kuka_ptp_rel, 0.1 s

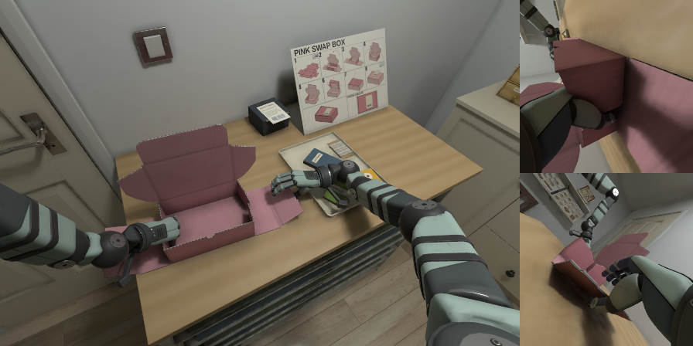R joints 61 40 80 44 -31 -79 -93, 538 -191 35, 4 74 -67, 4 67 74, 45, tips 12 11 104, 17 68 106, 3 68 105, -11 69 102. L joints 116 8 -2 111 -38 25 -117, 519 135 17, 65 13 -75, -7 99 10, 0, tips 11 -32 105, 18 -43 104, 3 -42 105, -11 -41 102. Torso joints 765. Base. Head -14 49. Camera 128 -22 636, 64 -16 -75, -25 -97 0

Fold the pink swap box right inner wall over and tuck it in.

R: PTP_REL {A1 0.99, A2 -0.62, A3 -0.44, A4 0.49, A5 0.18, A6 -0.67, A7 0.35}
R: GRIP(44.1)
